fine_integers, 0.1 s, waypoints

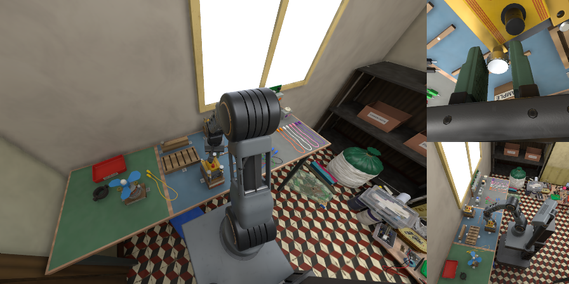R 425 -59 153, 0 0 -100, 40 91 0, 26. Base. Camera 12 134 763, 61 -27 -75, -41 -91 0
42481,-5904,15316,-6498,-30728,1,2617,0,0,0

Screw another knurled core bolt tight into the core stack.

42494,-5898,15250,-6687,-30693,-6,1818,0,0,0
